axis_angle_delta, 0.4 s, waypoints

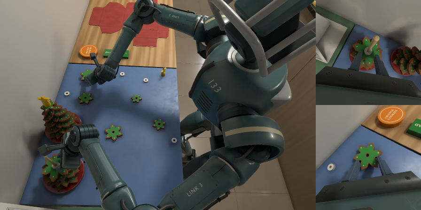R 601 -252 35, 54 -47 -70, -66 -75 0, 51. L 601 209 118, 56 13 -82, 22 -98 -1, 36. Base. Camera 308 422 829, -5 -55 -84, -100 -1 6

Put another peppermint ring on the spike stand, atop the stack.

right position: -3.2 7.3 7.0; rotation: 0.01 -0.01 1.00 10.6; gripper: 4.1
left position: -9.5 -2.9 0.2; rotation: -0.01 -0.13 -0.99 26.3; gripper: 3.9
base: 0.0 0.0 0.0
